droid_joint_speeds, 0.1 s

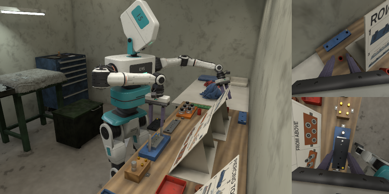R joints 101 37 -99 112 -82 85 -36, 410 -133 162, 0 0 -100, -94 -33 0, 56. L joints 115 87 -127 59 119 -59 -48, 457 688 131, 49 -10 -87, -19 -98 0, 46. Torso joints 395. Base. Camera 1110 -936 687, -66 67 -33, 71 71 2

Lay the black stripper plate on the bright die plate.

[0.00, 0.00, 0.00, 0.00, 0.00, 0.00, 0.00, 0.64, -0.29, -0.09, -0.09, -0.08, 0.35, 0.25, -0.21, 0.64, 0.000, 0.000, 0.000, 0.00]
